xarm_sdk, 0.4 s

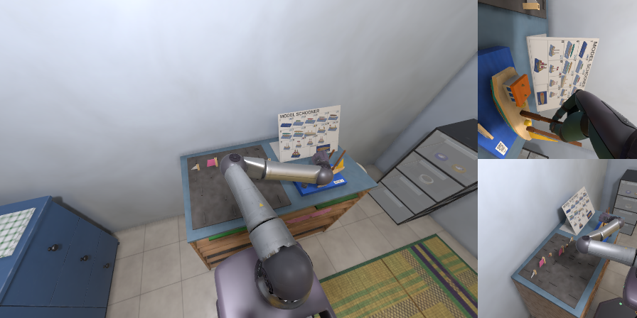R 450 -449 163, 7 -83 -56, 100 5 5, 0, tips 15 38 125, 16 55 126, 7 46 62, -10 43 55, -22 42 50. Base. Head -16 47. Camera 36 131 815, 64 -19 -74, -27 -96 0
arm.set_servo_cartesian([450.1, -449.3, 163.2, 175.0, 56.0, 88.6])
arm.set_gripper_position(0)
arm.move_thumb(15.5, 38.2, 124.7)
arm.move_index(16.1, 54.8, 126.0)
arm.move_middle(6.8, 45.5, 62.5)
arm.move_ring(-10.1, 42.6, 55.5)
arm.move_little(-22.0, 41.6, 50.4)
base.move(0.0, 0.0, 0.0)
head.move(-15.9, 47.4)

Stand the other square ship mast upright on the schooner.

arm.set_servo_cartesian([450.5, -449.0, 157.4, 174.6, 56.1, 88.0])
arm.move_thumb(17.1, 51.9, 119.9)
arm.move_index(18.2, 40.9, 120.7)
arm.move_middle(6.8, 45.5, 62.3)
arm.move_ring(-10.6, 42.1, 55.8)
arm.move_little(-21.4, 41.1, 50.8)
